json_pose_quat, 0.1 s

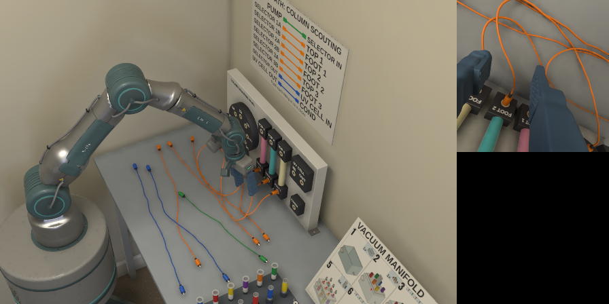R 611 -180 104, 15 -2 -99, -10 99 -4, 53. Base. Camera -201 -1169 1451, 44 58 -69, 79 -61 0
{"arm": {"position": [0.611, -0.180, 0.104], "rotation": [0.076, -0.051, 0.996, -0.014], "gripper": 0.053}, "base": [0.000, 0.000, 0.000]}

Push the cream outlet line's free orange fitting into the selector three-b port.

{"arm": {"position": [0.598, -0.139, 0.113], "rotation": [0.063, -0.134, 0.989, -0.017]}}
